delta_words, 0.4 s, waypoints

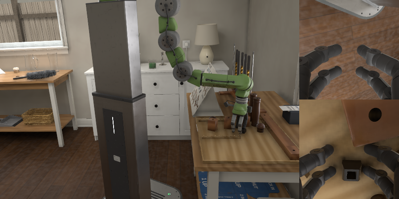R 441 617 1297, -4 100 2, 58 1 82, 42, tips 18 -29 147, 18 29 147, -18 29 147, -18 -29 146. L -309 795 1656, -19 93 -30, -24 -34 -91, 20, tips 18 18 146, 18 -18 146, -18 -18 146, -18 18 146. Base. Camera 1402, -2 31 95, 100 5 0

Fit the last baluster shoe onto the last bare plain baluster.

R near 1 cw 1 tipright 1 close 10t500505500i500495500m500492500r500507500 L near 1 tipaway 0t500500500i500500500m500500500r500500500 B500500500
